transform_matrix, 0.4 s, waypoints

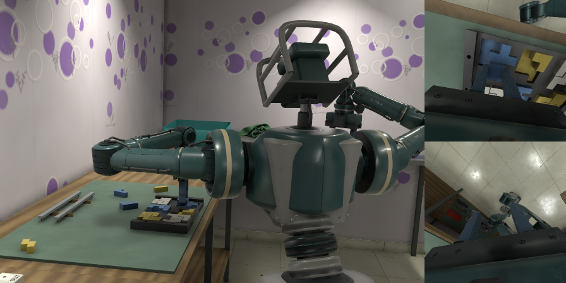R 341 -271 221, -1 0 -100, -78 -62 0, 57. L 377 263 51, 0 -1 -100, -94 34 0, 28. Base. Camera -1118 485 499, 97 -20 -17, -20 -98 3
right matrix: 0.625 -0.781 -0.006 0.341 -0.781 -0.625 0.001 -0.271 -0.004 0.005 -1.000 0.221; gripper: 0.057
left matrix: -0.342 -0.940 -0.001 0.377 -0.940 0.342 -0.008 0.263 0.008 -0.002 -1.000 0.051; gripper: 0.028
base: 0.000 0.000 0.000

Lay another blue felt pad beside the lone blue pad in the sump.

left matrix: -0.336 -0.942 0.000 0.377 -0.942 0.336 0.005 0.265 -0.005 0.001 -1.000 0.044; gripper: 0.024
